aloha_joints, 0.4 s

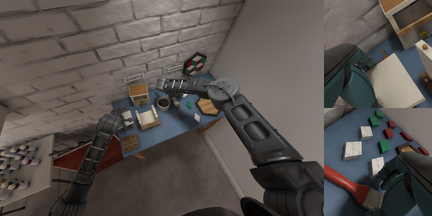R joints 82 19 -122 54 78 -85 134, 621 -296 32, -5 0 -100, -6 -100 0, 48, tips 15 15 124, 24 78 125, 6 78 125, -10 40 66. L joints 28 22 -41 103 11 -83 43, 558 106 98, -2 0 -100, -100 0 2, 90, tips 15 6 124, 21 -99 126, 4 -100 125, -13 -99 122. Torso joints 442. Camera 220 -24 738, 44 -18 -88, -38 -93 0
[0.496, 0.390, -0.719, 1.802, 0.200, -1.441, 0.756, 0.94, 0.015, 0.006, 0.124, 0.021, -0.099, 0.126, 0.004, -0.100, 0.125, -0.013, -0.099, 0.122, 1.436, 0.327, -2.134, 0.934, 1.360, -1.475, 2.345, 0.50, 0.015, 0.015, 0.124, 0.024, 0.078, 0.125, 0.006, 0.078, 0.125, -0.010, 0.040, 0.066, 0.442]

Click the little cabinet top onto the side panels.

[0.592, 0.324, -0.706, 1.883, 0.226, -1.645, 0.753, 0.79, 0.015, -0.012, 0.128, 0.021, -0.088, 0.127, 0.004, -0.096, 0.126, -0.012, -0.096, 0.122, 1.437, 0.328, -2.134, 0.935, 1.360, -1.476, 2.345, 0.50, 0.015, 0.015, 0.124, 0.024, 0.078, 0.125, 0.006, 0.079, 0.125, -0.010, 0.040, 0.066, 0.442]
